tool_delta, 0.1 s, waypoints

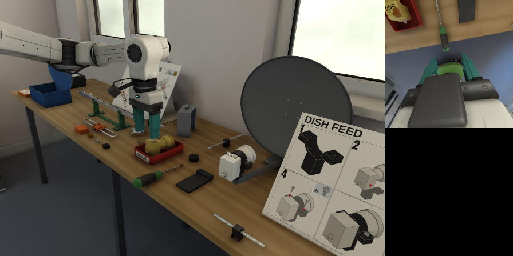R -123 333 751, 1 100 0, 71 0 -70, 60. Base. Camera 526, 1 39 92, 100 -2 0

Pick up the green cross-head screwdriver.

R490485552500499500500 B500500500
